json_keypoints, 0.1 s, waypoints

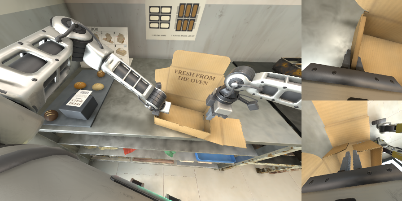R 438 -144 83, 0 1 -100, -100 -1 0, 9. L 443 88 25, 46 0 -89, 0 -100 0, 9. Base. Head 19 49. Camera 110 25 478, 63 21 -75, 32 -95 0
{"right": {"points": [437.4, -145.2, 202.8, 452.1, -144.4, 82.9, 423.0, -144.6, 82.8]}, "left": {"points": [388.8, 88.0, 131.8, 443.4, 73.3, 25.0, 443.4, 102.5, 25.0]}, "base": [0.0, 0.0, 0.000], "head": [0.331, 0.852]}

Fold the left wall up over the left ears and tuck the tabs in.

{"right": {"points": [440.5, -145.6, 200.7, 453.9, -144.6, 80.6, 424.2, -144.9, 80.9]}, "left": {"points": [388.6, 88.9, 107.1, 444.2, 74.2, 0.9, 444.3, 102.3, 0.8]}, "head": [0.318, 0.841]}
